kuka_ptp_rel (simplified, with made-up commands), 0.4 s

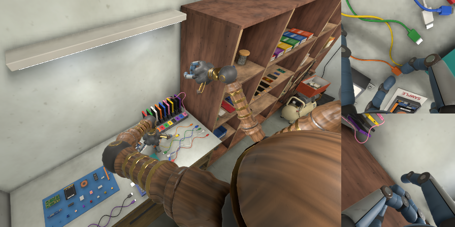R joints 9 9 -14 131 -4 -75 6, 750 -210 470, 91 0 -42, 42 -1 91, 0, tips 0 33 117, 23 0 179, 1 -8 151, -23 0 179. L joints 24 63 -115 64 73 -58 49, 706 128 7, 0 0 -100, -100 4 0, 25, tips 0 22 162, 144 0 159, 0 -22 163, -146 0 157. Torso joints 642. Base. Camera 138 368 1020, 55 -38 -74, -59 -80 -3

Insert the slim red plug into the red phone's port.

R: PTP_REL {A1 0.00, A2 0.10, A3 0.00, A4 -0.17, A5 0.02, A6 0.03, A7 0.02}
L: PTP_REL {A1 -0.58, A2 -0.84, A3 0.26, A4 -1.67, A5 0.03, A6 0.46, A7 -0.90}
L: GRIP(25.0)
